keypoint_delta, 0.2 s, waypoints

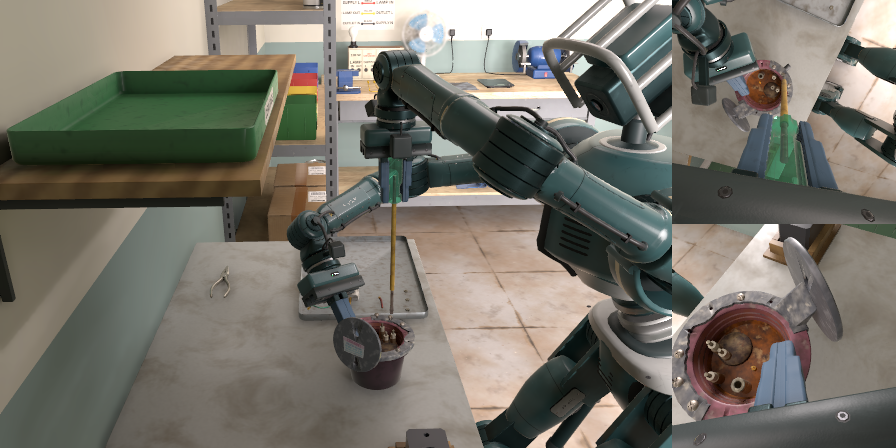R 25 603 919, 40 69 -60, -77 -10 -63, 0. L 97 364 980, 1 100 1, 99 -1 15, 23. Base. Camera 703, 0 39 92, 100 1 0

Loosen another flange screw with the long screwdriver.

R500505501499502501499502501 L499501501477500486523500511
